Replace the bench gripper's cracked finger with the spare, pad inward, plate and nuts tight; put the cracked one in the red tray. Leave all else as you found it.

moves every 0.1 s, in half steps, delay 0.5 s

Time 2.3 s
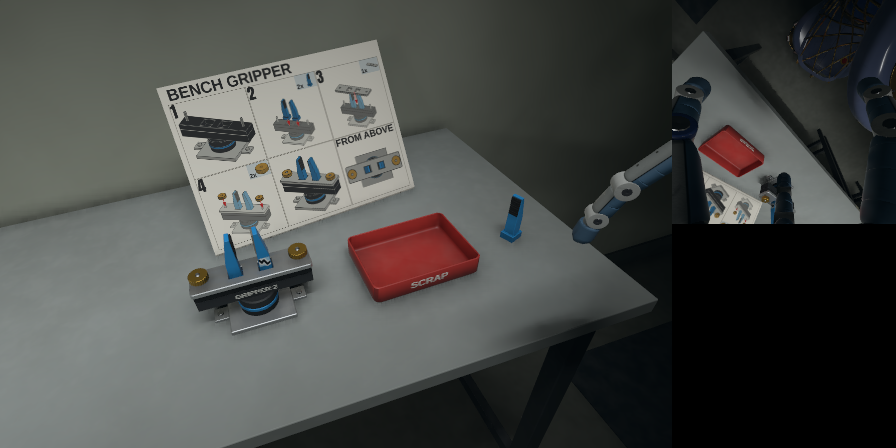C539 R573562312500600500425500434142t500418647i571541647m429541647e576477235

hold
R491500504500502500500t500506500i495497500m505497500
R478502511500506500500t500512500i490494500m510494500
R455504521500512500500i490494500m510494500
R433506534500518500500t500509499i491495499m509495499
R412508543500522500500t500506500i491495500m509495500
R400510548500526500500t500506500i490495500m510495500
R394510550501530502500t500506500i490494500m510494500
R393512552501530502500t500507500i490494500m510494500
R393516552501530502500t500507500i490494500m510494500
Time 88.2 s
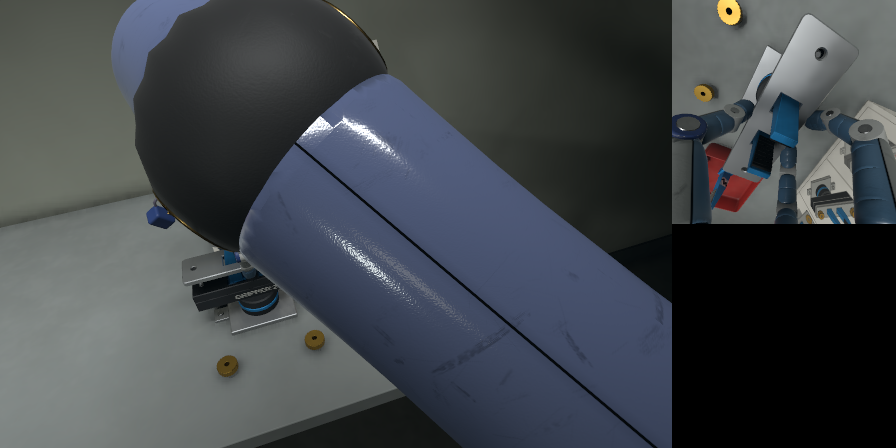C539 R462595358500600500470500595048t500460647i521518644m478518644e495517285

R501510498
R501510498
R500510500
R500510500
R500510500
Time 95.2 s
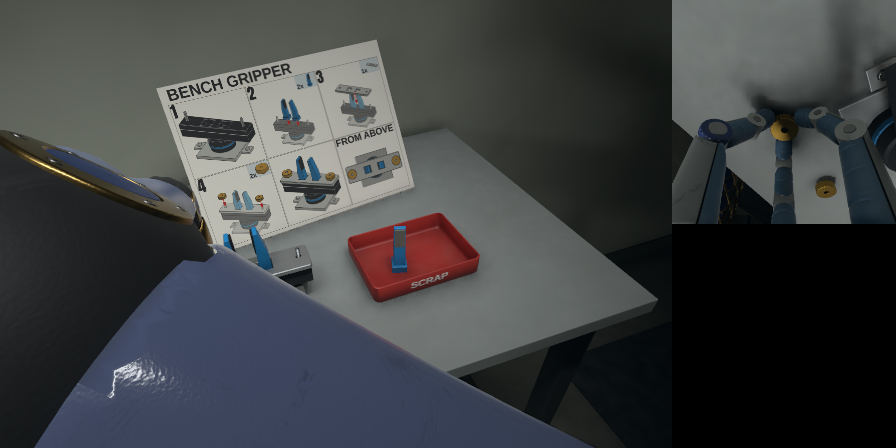C539 R456618328500600501568499574024t500482647i518510647m482510647e484518261

R500486500
R500472500
R500450500
R498430501
R495412511498502499500
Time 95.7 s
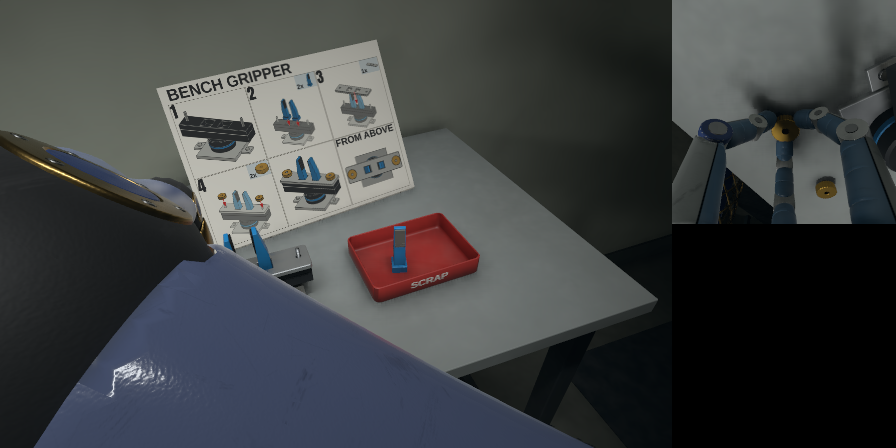C539 R456619328500600501568499574021t500483646i517510646m483510646e484518261

R489408524e514482508
R479418548e506504533
R467436568e501526558
R464454580e500542577
R467468576e501552581
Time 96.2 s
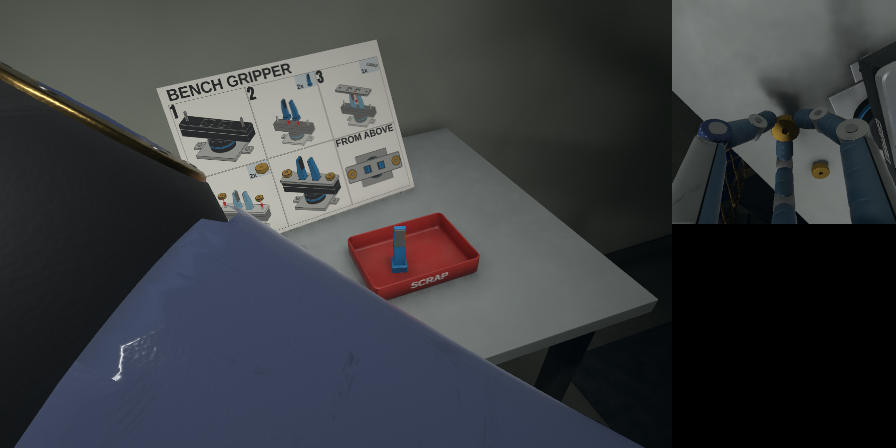C539 R456606328500600501568499574021t500483646i517510646m483510646e487511259

R474490559
R481512540
R490528520
R496532507
R499522502
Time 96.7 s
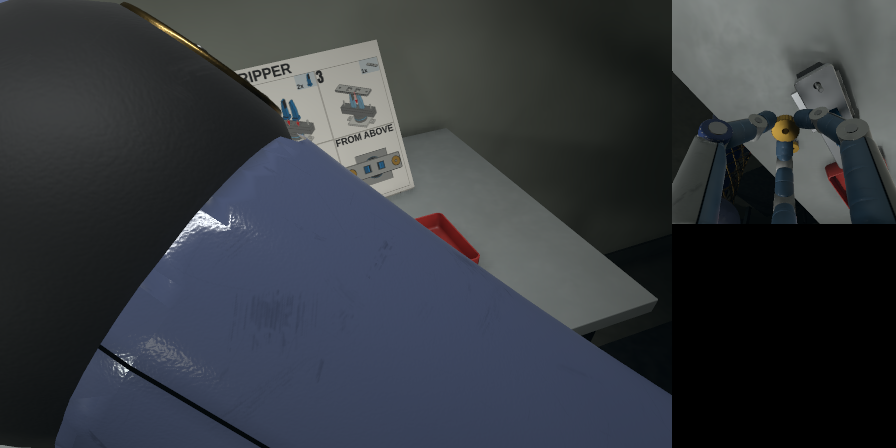C539 R449588344501600500568499573021t500483646i517510646m484510646e488518275

hold
Ri482491491m517488491
hold
hold
R499498498
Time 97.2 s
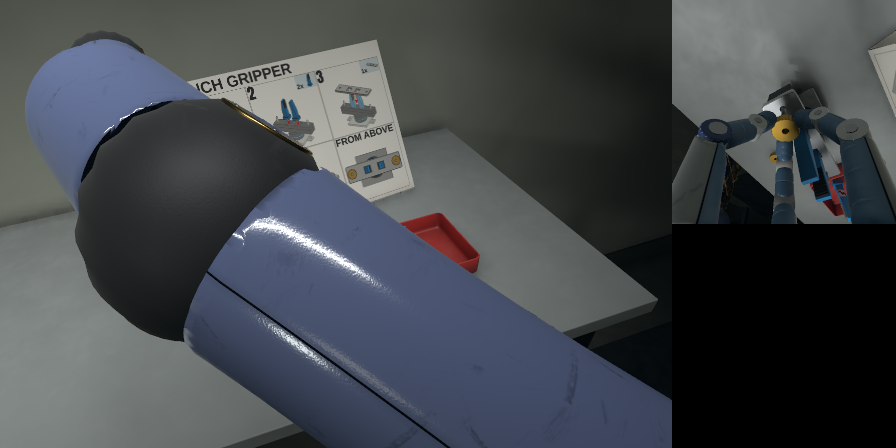C539 R446593351501600500568500573021t500483646i517510646m484510646e488525281

R497500495
R499504496i484490491m519489489
R501508498
R501508498
R501508498
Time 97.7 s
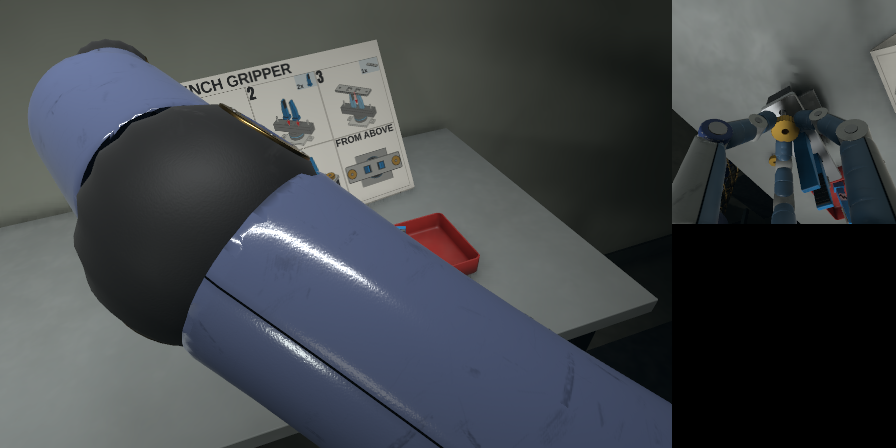C539 R446593351500600500568500573021t500483646i516510646m482510647e488525281

R500510500
R500510500
R500510500
R500508500t500511495i486492493m515490491
R500510500
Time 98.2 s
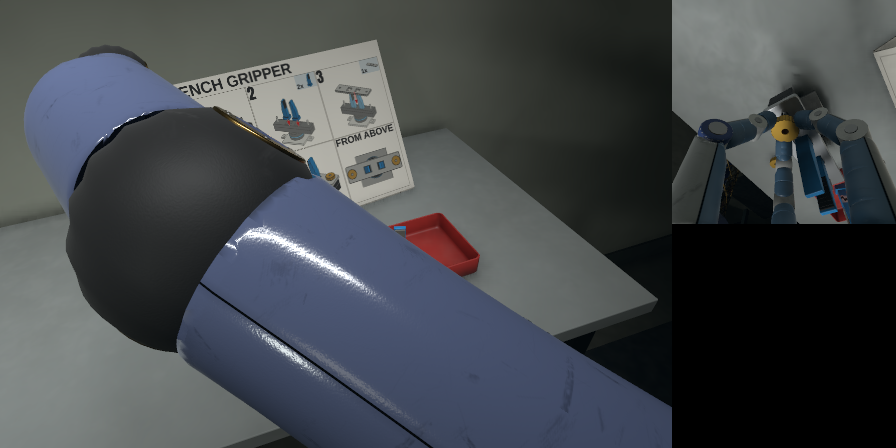C539 R446595350500600500568500573021t500483646i516510646m483510647e487525280

R500510500
Rt500512494i485491492m516490491
R501502498t500514494i484490491m518489490
hold
R500500500i483490491
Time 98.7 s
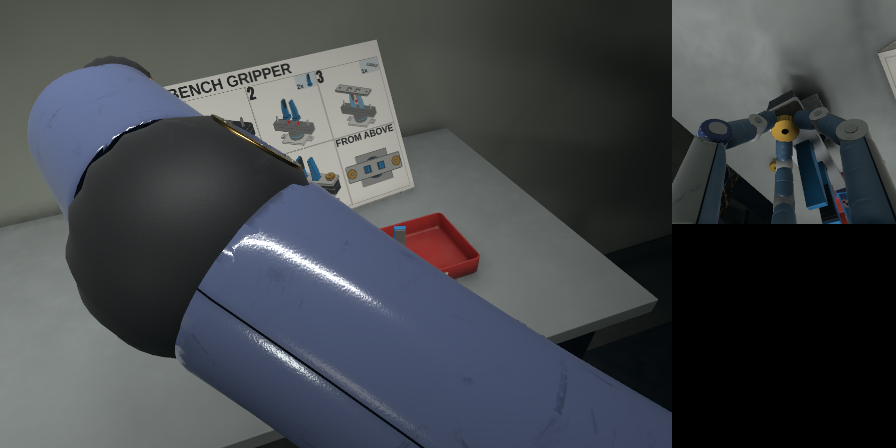C539 R446597350500600500568500573022t500483646i517510646m483510646e487526281

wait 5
R501500498500542500500t500511495i486492493m514491492
R501500498500586500500t500504499i495497498m506496498
R501500498500604500500t500499500i499500500m500499500
R501500498500604500500t500500499i499500500m499499500
R500502500500604500500t500501500
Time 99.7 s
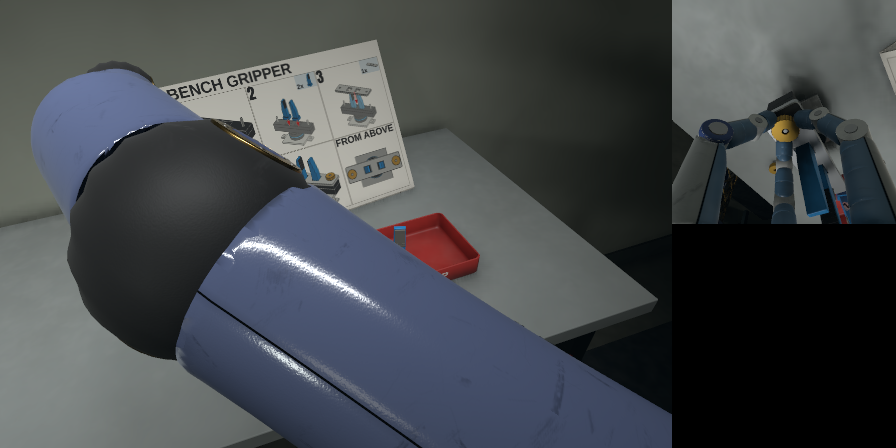C539 R446598351500600500568500573021t500483647i517510646m483510646e487526281

R500502500500598500500t500501500i498501499e491514495
R501500498500560500500t500498500i500502499m497501500
R501500498500514500500t500489499i505506499m491504500
R500500500500460500500t500485499i509508499m490506500
R502500501500418500500t500488499i509508499m493504500
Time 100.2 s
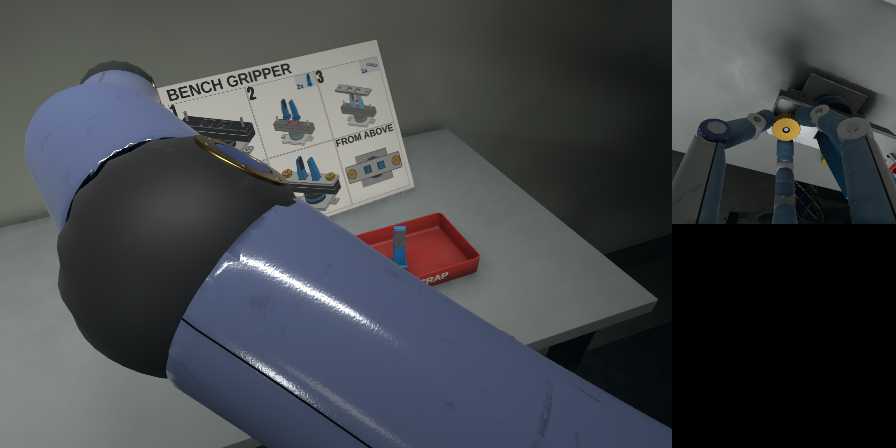C539 R446598350500600500600500495025t500482647i520510647m483511646e485528280

R502498501500400500500t500496500i504502500
R500498500500396500500
R500498500500396500500i498498501e503494503
R500500500500404500500
R503500495500440500500
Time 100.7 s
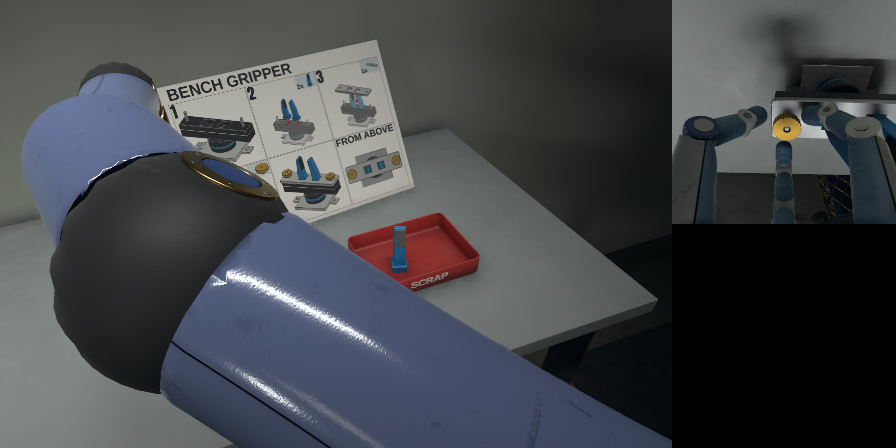C539 R446598350500600500600500498047t500468646i527517646m474515646e485528279

R511500489500478500500
R519498482500496500500
R526498480
R527498478
R521500475i496498499
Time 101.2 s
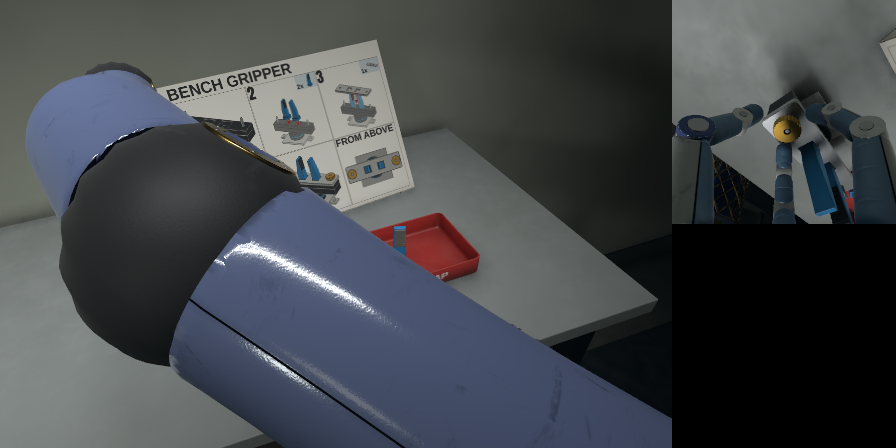C539 R446598350500600500569500572047t500469646i527516647m473516646e487526280

R512500470i493495498
R500500469i492493498
R489498472i492491497
R479498476i494491498
R474502487i498493499
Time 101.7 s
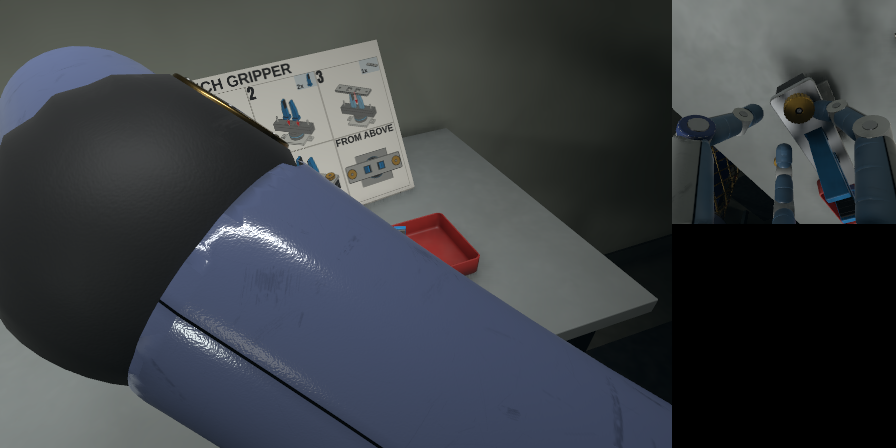C539 R452598345500600500568500573051t500469646i532521648m473516646e487518273

R471502499i502494500
R472502511i506496501
R478504521i510497503
R488504528i512500504
R498504531i513504504
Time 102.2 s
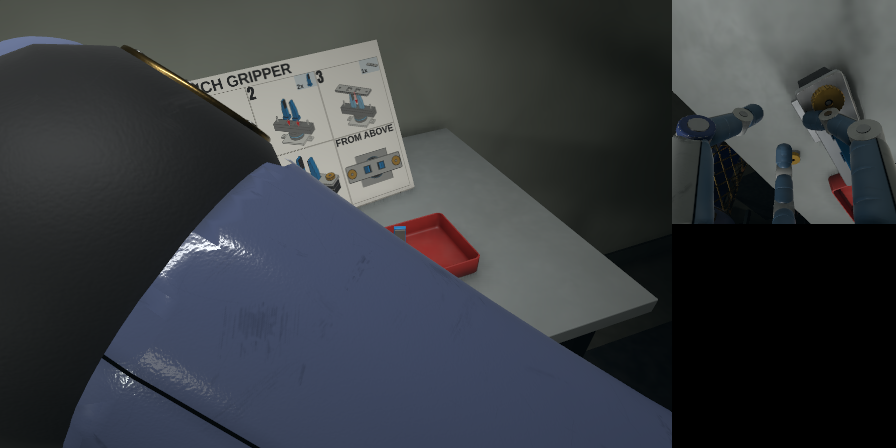C539 R449597339500600500568499573041t500469646i518515644m473516646e486517268

R509502529i513506504
R519502524i509510503
R526500513i505511502
R527500501i499510501
R524500488i496506500
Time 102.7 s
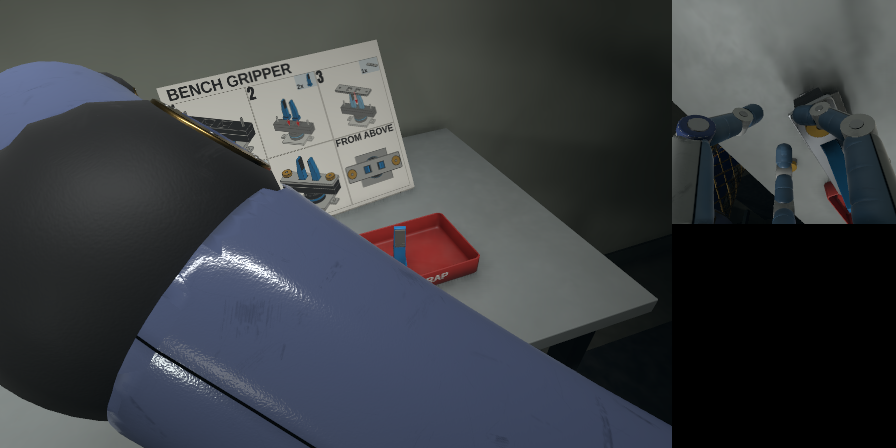C539 R445598344501600500568500574042t500469646i525506645m473516646e486522274

R518498480i494502499
R511498474i492499499e498486470
R502498469i489496498
R489500470i488492498
R481500476i488490497
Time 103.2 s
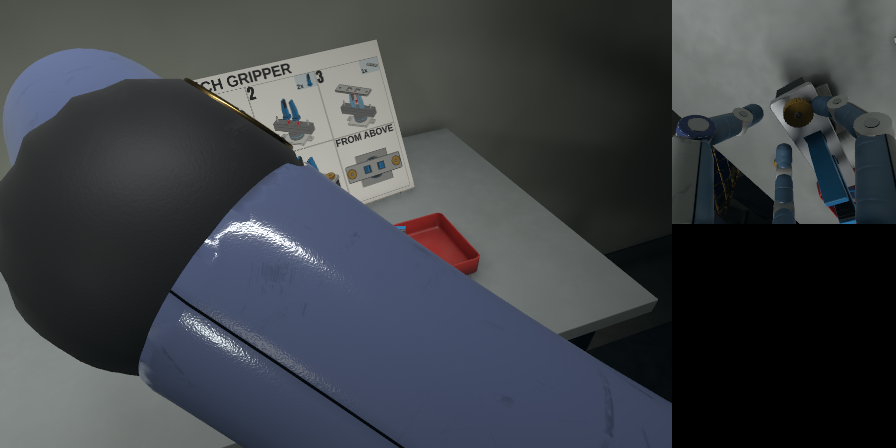C539 R451598346500600500568500573053t500469646i536519648m473516646e487519274

R474500489i493491498
R469502498i499492499
R472502511i503494500
R478502521i508496502
R488502528i511498503
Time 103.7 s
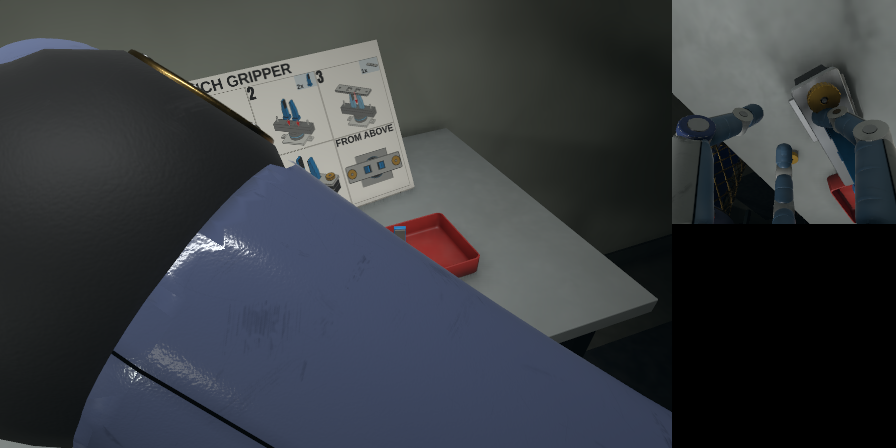C539 R451598340500600500569500573046t500469646i522522646m473516646e487517268

R498504531i514500504
R509504529i515505505
R518504525i516508505
R525504515i512513505
R530500506i506514503
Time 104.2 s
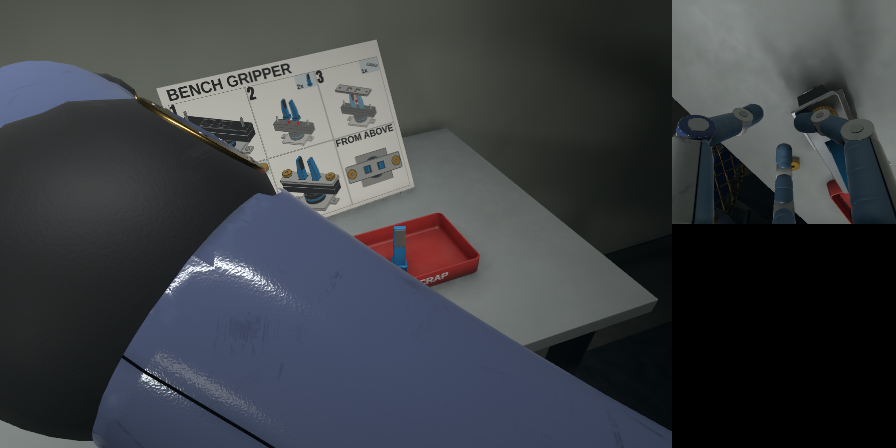C539 R445597342501600500568499573038t500469646i517508642m473516646e485521273

R527500491i499512501
R520498480i495506500
R511498474i492502499
R504500470i488498499
R491500471i487494498
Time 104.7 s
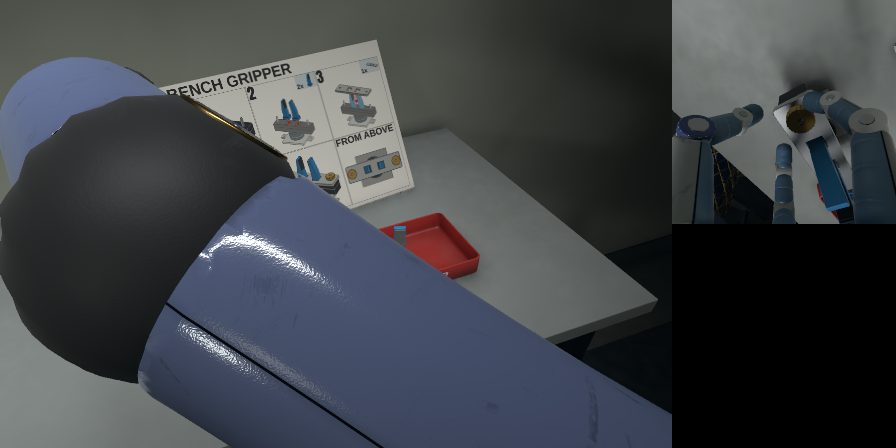C539 R449598347500600500568500573053t500469646i538514648m473516646e487521275

R479500476i487490497
R473500486i489489497
R469500498i494489498
R472500511i500491500
R478502521i505495501
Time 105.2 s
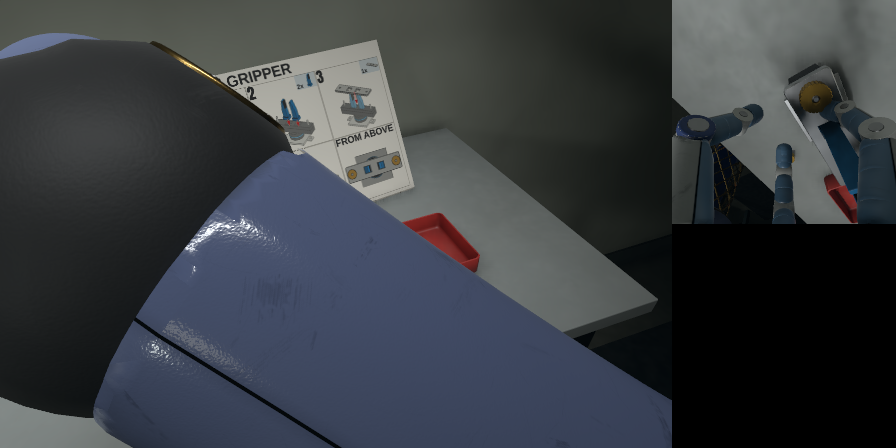C539 R452598341500600500568500573053t500469646i531527648m473516646e487516269

R486502527i509497503
R496504532i514499504
R507504537i516503505
R513504539i517508505
R511504528i514513505
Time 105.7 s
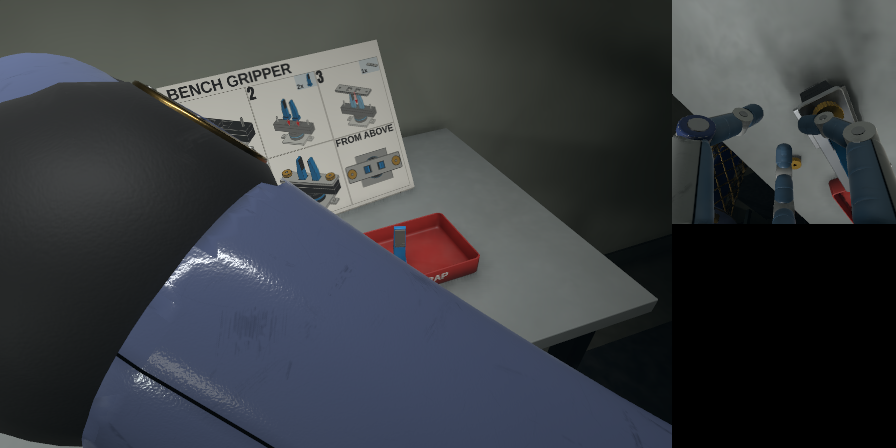C539 R446597341501600500568500573038t500469646i514513643m473516646e486520272

R507500512i508512503
Ri498505500
Ri494502499
R502500499
R513500491i496499499e496490482
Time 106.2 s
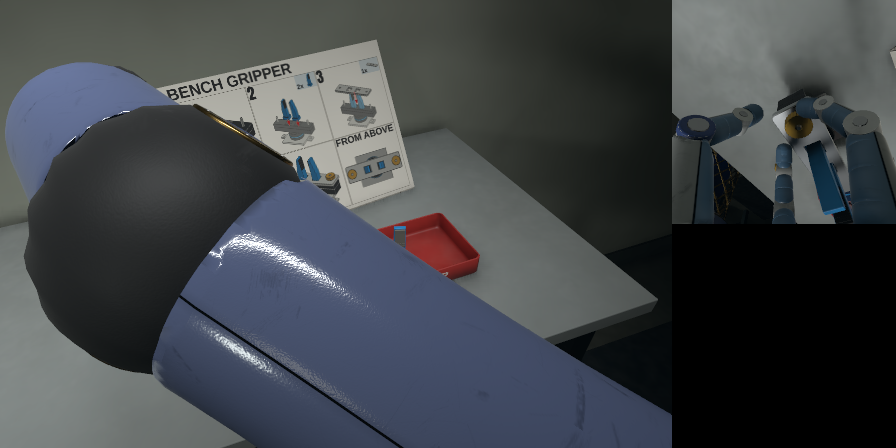C539 R447598349501600500568500573048t500469646i532511647m473516646e487524279

R525500484i498499500e498478470
R525500478i498499500
R521500475i495498499
R512500470i492496498
R500500469i491493498
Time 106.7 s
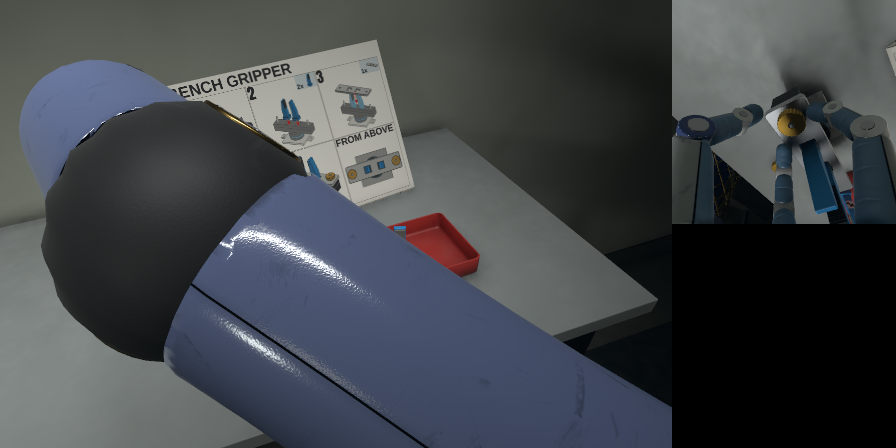C539 R448598348500600500568500573048t500469646i529516647m473516646e487523277

R489498472
R481500478i495492498
R474500487
R472502497
R474502512i505496501
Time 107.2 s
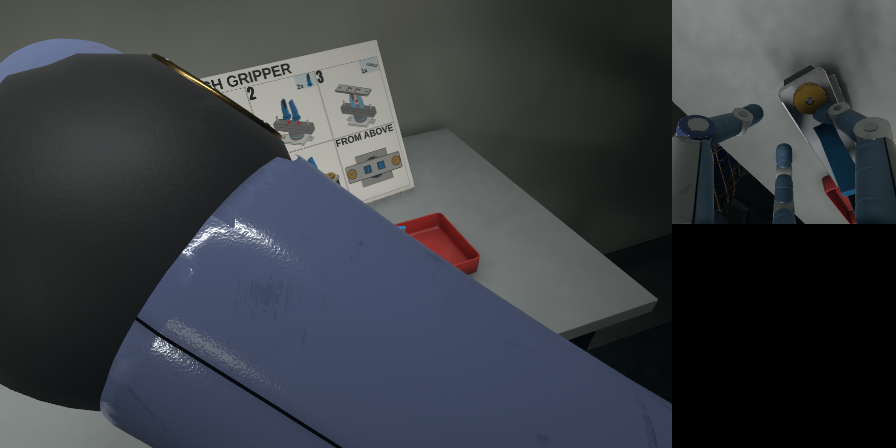C539 R452598342500600500569500573048t500469646i527521647m473516646e487517270

R480502522i507498502
R488502528i510500503
R498502531i510504503
R509502536i510506503
R513502537i510507503
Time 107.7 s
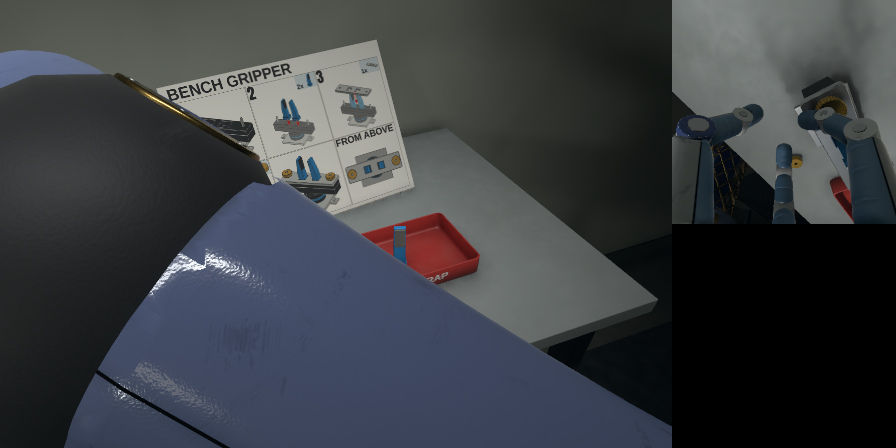C539 R446598340501600500568499573040t500469646i518511644m473516646e486519270

R512500526i506508502
R506500510i500507501
Ri496504500
Ri495502499
R499500502t500502500i495499499m502499500
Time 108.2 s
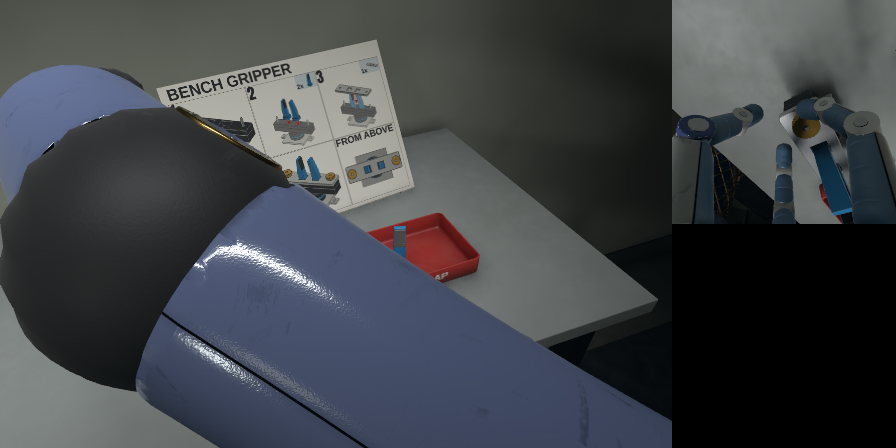C539 R446598347501600500568500573047t500469646i531510646m473516646e486524278

R498500508t500505500i494497499m504498500
R496500514500498500500
R497500512500490500500t500505500i496498500m504498500
R498500506500484500500t500501500i499500500m500499500
R500500500500488500500t500504499i495497499m505497499
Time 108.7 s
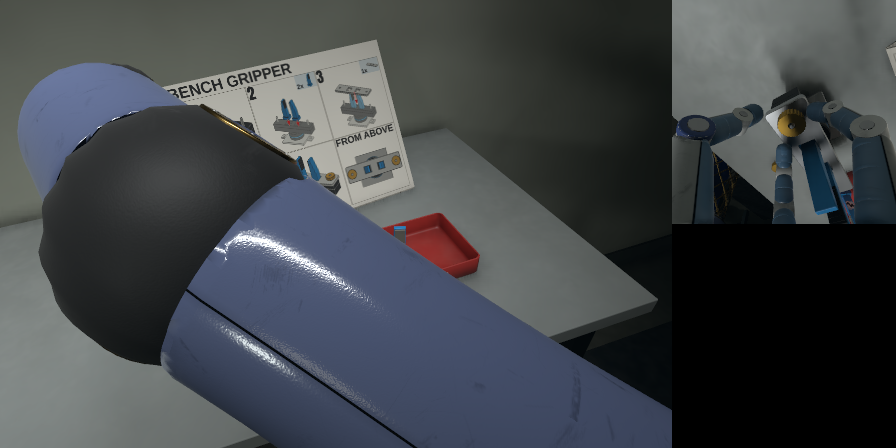C539 R447598349500600500568500573047t500469646i528516647m473515646e487524279

Rt500501500i499499500m501499500
R500498500t500503499i496498499m505497499
Rt500508497i491495496m510495496
Rt500504501i497498501m503498501
Rm499501501
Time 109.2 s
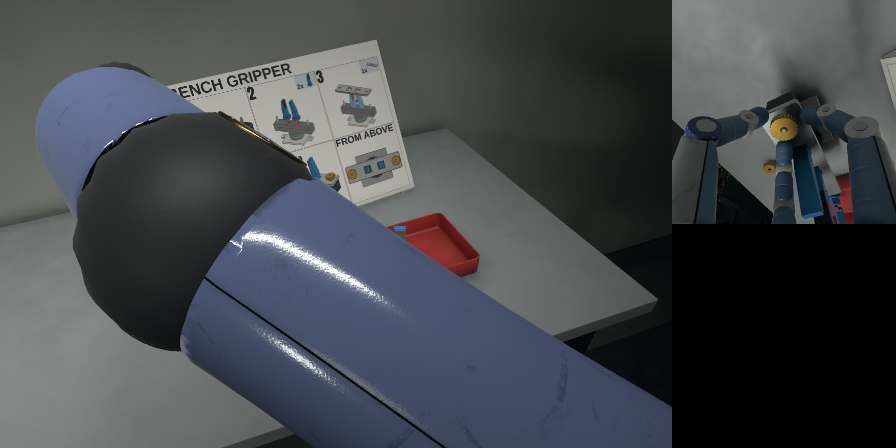C539 R446598351501600500562500578036t500475646i523513646m478513646e487526281

Rt500499500i499500500m502499499
Rt500506496i491495495m510494494
Rt500511494i485491491m516490491
R500500500499506502500t500512495i485492492m516491492
R500498500502544501500
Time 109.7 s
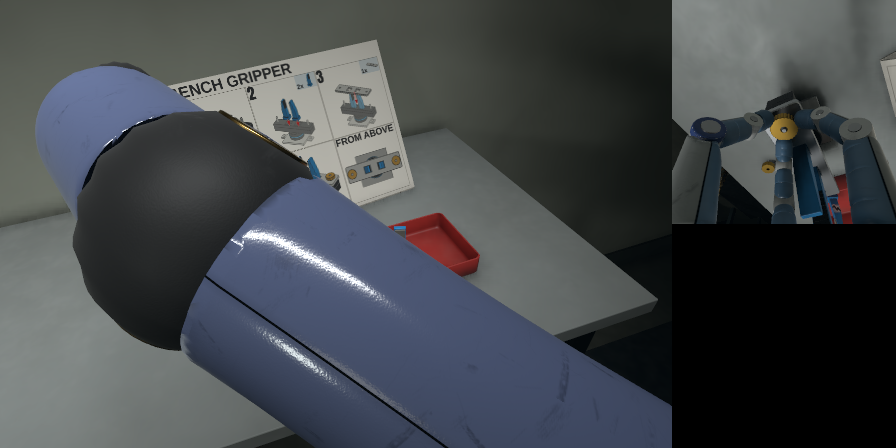C539 R446598351501600500562500579026t500479647i519510647m482511646e487526281

R500498500502588501500t500510495e488512491
R500498500500608500500i486493493
R500498500500612500500
R500498500500612500500m514490492
R500498500500604500500t500508497i490494495m511493494
R500498500500566500500t500503499i496498498m504498498
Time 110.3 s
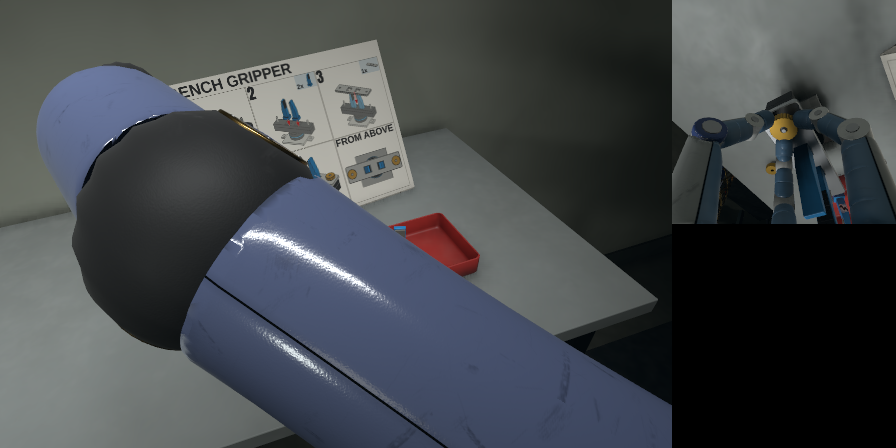C539 R446598351500600500577499563022t500481645i517509645m484509645e486527280

R500498500500514500500t500499500i501500500m500501500
R500498500500456500500t500499500i501501500m499501500
R500498500500412500500t500500499i499500500m500499500e502496501
R500500500500390500500t500500499i500500499m500500499
R500502500500386500500i499499499m501500499
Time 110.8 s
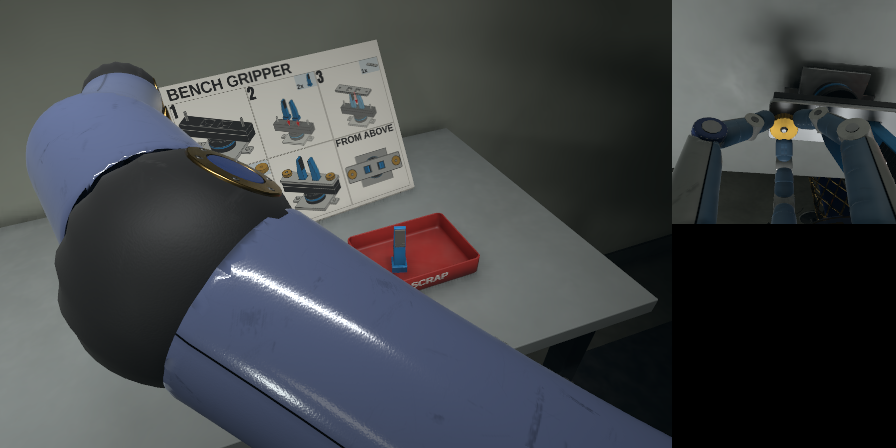C539 R446598351500600500596500472022t500481645i517509645m484510645e485529279

R502500501500388500500m502500499
R502498501500396500500t500498502i503502501m498502501
R500498500500436500500t500499501i499499500m502499500
R500500500500484500500t500505498i491495496m509495496
R500500500500544500500t500512495i483491492m517490492
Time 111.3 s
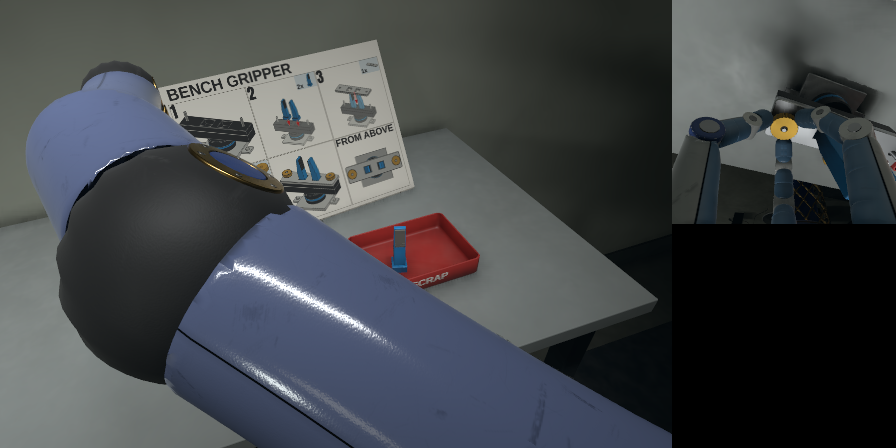C539 R446598351501600500595499531026t500479645i518510645m482510645e486527280

R500500500500588500500t500512495i484491492m517490491e491514494
R500498500500608500500t500509496i486494494m513491493
R498498499500614500500t500511496i485493493m515490492
R500498500500614500500m514490492
R500498500502604501500
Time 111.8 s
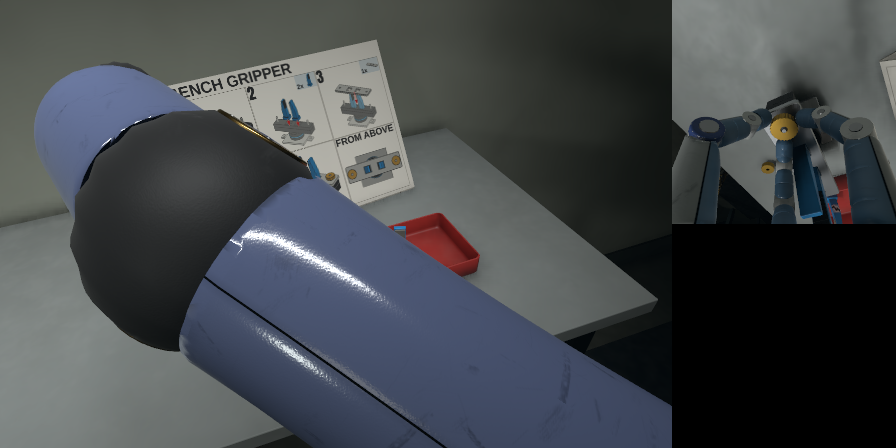C539 R446598351500600500565499576024t500480645i517509645m483510645e487526281

R500500500502566501500t500510495i484493492
R500500500500526500500
hold
hold
R500498500500498500500t500507497i488495494m511492494
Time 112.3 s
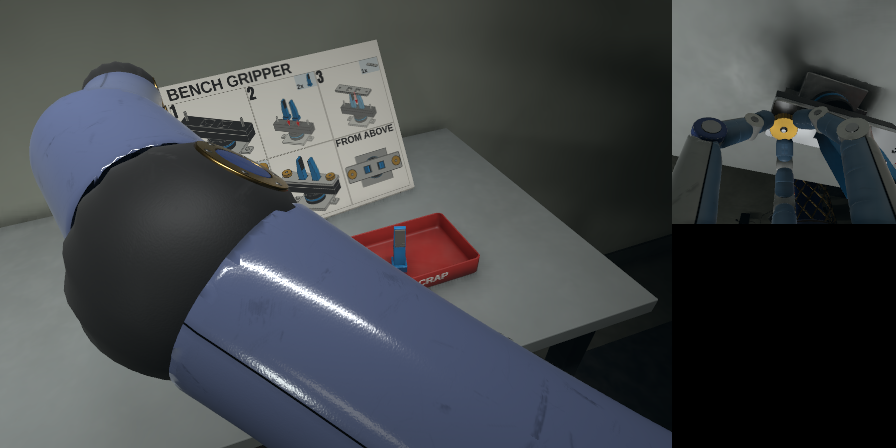C539 R446598351500600500599499487022t500481645i517509645m484510645e485529279

R500498500500488500500t500503499i496498498m504497498
R500498500500450500500t500499500i501500500m500501500e499500498
R500500500500412500500
R500500500500392500500t500499500i501500500m500501500
R500498500500388500500t500501500i500499500
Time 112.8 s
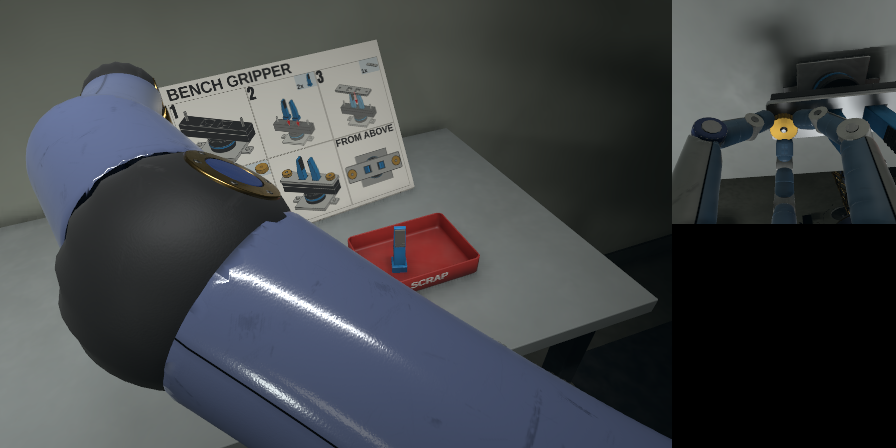C539 R446598351500600500595500467022t500481645i517509645m484510645e485529279

R500500500500388500500t500501500
R500500500500396500500t500499500i499500500m501499500
R502500501500436500500t500505498i492496497m508495496
R500498500500486500500t500511496i485492493m515491493
R500498500500544500500t500513495i483490491m518491491e493510496
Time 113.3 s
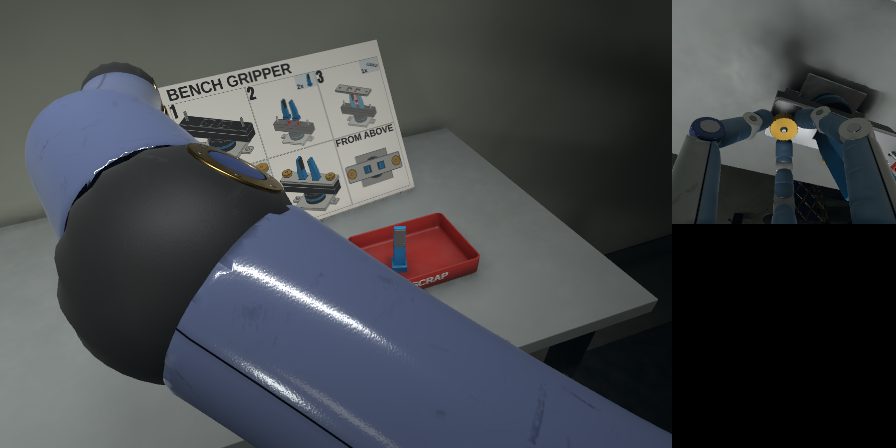C539 R446598351501600500595499531026t500479645i518510645m482511646e486527280

R500498500500588500500m517491491
R500498500500608500500m516491491
R500498500500612500500
R500498500500614500500i484493492m515489492
R500498500500606500500e491514494
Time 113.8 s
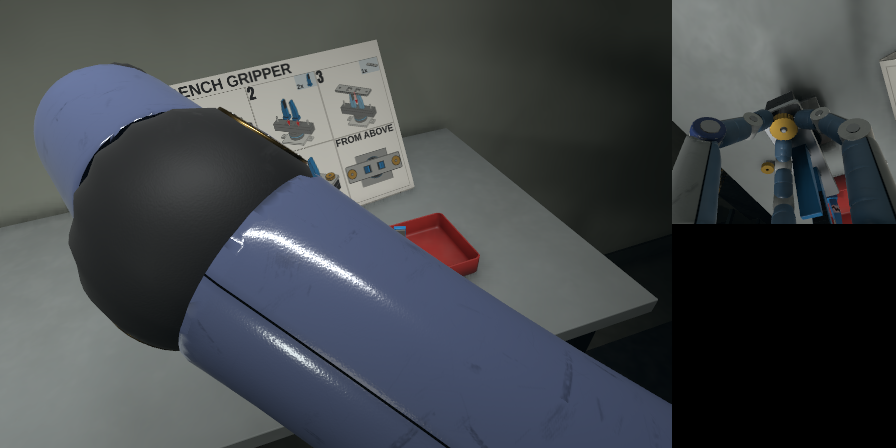C539 R446598351500600500566499575023t500480645i517510645m483509645e487526281

R500498500500566500500
R500498500502524501500
Ri483494491m514488491
hold
Rt500508496i487496494m510491494
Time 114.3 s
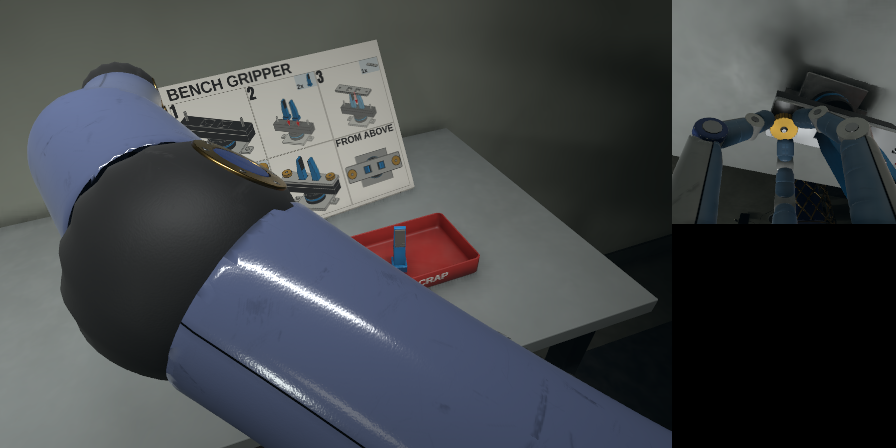C539 R446598351500600500599499486022t500481645i517508645m485510645e485529279

R499498502500498500500t500503499i496498498m504497498
R499498502500490500500t500499500i501500500m500501500
R500498500500452500500i501500500m499501500
R500500500500412500500m501500500
R500500500500392500500t500499500m501500500
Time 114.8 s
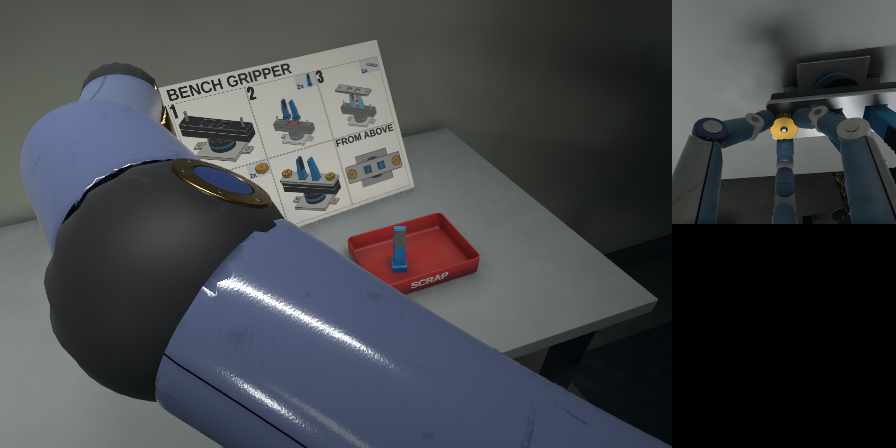C539 R446598351500600500595500468022t500481645i517509645m485510646e484529279

R500500500500386500500
R500498500500386500500m501500499e507492504
R500500500500396500500t500501501i502502501m499499500
R500500500500436500500t500501500i498500500m503497499
R500500500500486500500t500507497i490496496m511493495
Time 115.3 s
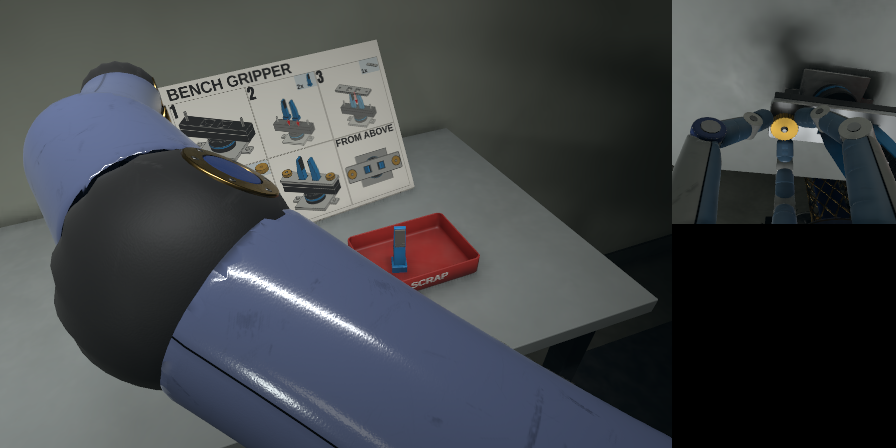C539 R446598351500600500599500511026t500479645i519509645m482512646e486528280

R500500500500544500500t500511494i484492492m517490491
R500500500500588500500t500506497i492496496m510495495
R500498500500608500500t500506498i491496496m511493495
R500498500500614500500t500508497i488496495m511491494
R500498500500614500500t500509496i486497494m512488492e489516493
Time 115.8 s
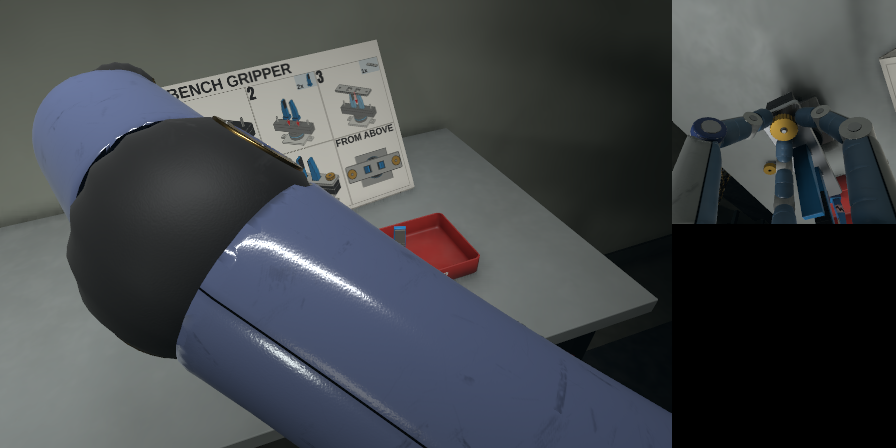C539 R446598351500600501561500579027t500479646i519510646m482510646e487526281

R500498500500606500500t500507497i488499495m508488494
R500498500500566500500i488500495
R500498500500526500500i486501495m508486494
Rt500509496i484501494m509484493
Rt500511495i483500493m511482491
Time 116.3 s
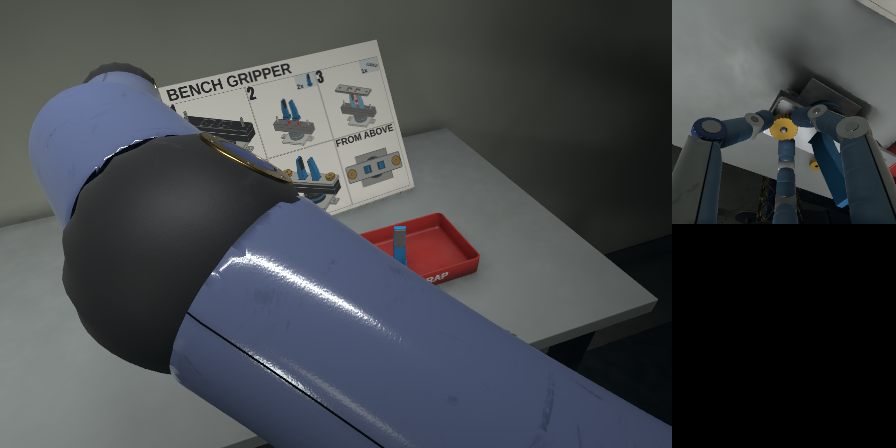C539 R446598351500600500600500507022t500481645i518506645m485512646e485529280

Rt500509496i486500495m511490493
R501498498500498500500t500503499i496500499m503495498
R501498498500496500500t500499500i501500500m499500500
R500498500500492500500t500498500i501501500m498500500
R500500500500486500500t500498500i501502500m498500500
